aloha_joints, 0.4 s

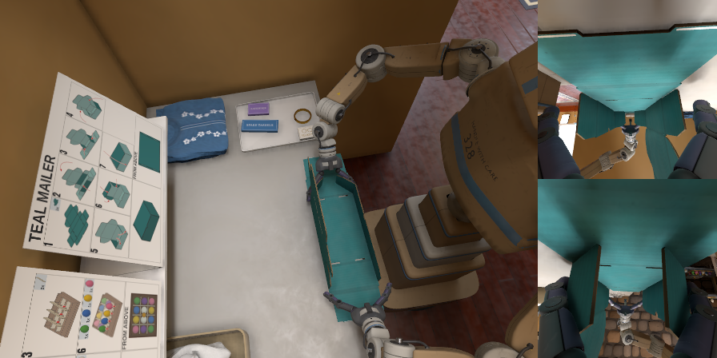R joints 70 35 -94 74 -37 27 -48, 447 -110 828, 1 77 -64, -100 1 -1, 126, tips 0 -85 139, 0 86 138. L joints 67 41 -81 61 -59 36 -71, 446 211 832, -1 -77 -64, 100 -1 0, 126, tips 0 96 132, 0 -100 131. Torso joints 492. Base. Camera 648 360 1942, 1 -46 -89, -99 14 -9
[1.161, 0.714, -1.409, 1.060, -1.030, 0.620, -1.237, 1.00, 0.000, 0.096, 0.132, 0.000, -0.100, 0.131, 1.226, 0.615, -1.638, 1.292, -0.651, 0.472, -0.835, 1.00, 0.000, -0.085, 0.139, 0.000, 0.086, 0.138, 0.492, 0.000, 0.000, 0.000]

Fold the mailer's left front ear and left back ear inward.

[1.155, 0.701, -1.399, 1.072, -1.022, 0.600, -1.219, 1.00, 0.000, 0.092, 0.134, 0.000, -0.090, 0.136, 1.222, 0.608, -1.643, 1.281, -0.652, 0.476, -0.838, 1.00, 0.000, -0.074, 0.144, 0.000, 0.067, 0.146, 0.492, 0.000, 0.000, 0.000]
